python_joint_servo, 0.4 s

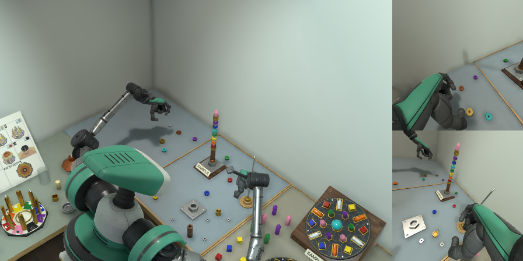R joints 83 48 -35 104 89 -88 17, 547 -142 952, -19 25 -95, 80 60 0, 24, tips 16 20 106, 16 73 107, 6 44 74, -10 40 66, -22 39 60. L joints 80 64 -31 74 81 -79 9, 641 442 912, 0 -30 -95, -100 -4 1, 29, tips 16 -16 110, 16 -77 108, 6 -44 74, -10 -40 66, -21 -39 59. Torso joints 108. Base. Camera -414 -885 2257, 54 55 -64, 74 -68 4
right.servo_j([1.452, 0.841, -0.615, 1.817, 1.559, -1.531, 0.295])
right.gripper.move(0.024)
right.move_thumb(0.016, 0.020, 0.106)
right.move_index(0.016, 0.073, 0.107)
right.move_middle(0.006, 0.044, 0.074)
right.move_ring(-0.010, 0.040, 0.066)
right.move_little(-0.022, 0.039, 0.060)
left.servo_j([1.392, 1.113, -0.548, 1.297, 1.411, -1.377, 0.160])
left.gripper.move(0.029)
left.move_thumb(0.016, -0.016, 0.110)
left.move_index(0.016, -0.077, 0.108)
left.move_middle(0.006, -0.044, 0.074)
left.move_ring(-0.010, -0.040, 0.066)
left.move_little(-0.021, -0.039, 0.059)
torso.move(0.108)
base.move(0.000, 0.000, 0.000)

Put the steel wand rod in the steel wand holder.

right.servo_j([1.493, 0.764, -0.633, 1.486, 1.569, -1.566, -0.042])
right.gripper.move(0.022)
right.move_thumb(0.016, 0.019, 0.107)
right.move_index(0.016, 0.072, 0.107)
right.move_ring(-0.011, 0.040, 0.066)
right.move_little(-0.021, 0.040, 0.059)
left.servo_j([1.412, 0.990, -0.633, 1.232, 1.180, -1.265, 0.346])
left.gripper.move(0.031)
left.move_thumb(0.016, -0.015, 0.109)
left.move_index(0.016, -0.076, 0.107)
left.move_little(-0.021, -0.039, 0.060)
